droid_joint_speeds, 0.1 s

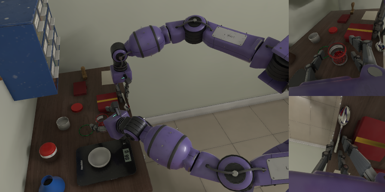R joints 106 80 -93 57 -71 74 -93, 667 -505 880, 0 0 -100, 100 3 0, 21. L joints 99 8 -47 43 -113 33 -17, 787 -324 914, 46 -73 -50, -85 -53 0, 87. Torso joints 392. Camera 763 359 1662, -17 -71 -68, -97 24 -1

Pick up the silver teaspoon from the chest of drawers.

[0.00, 0.01, 0.00, 0.02, -0.01, -0.02, 0.01, 0.83, 0.01, 0.00, 0.01, -0.02, 0.01, 0.00, -0.02, 0.32, 0.000]
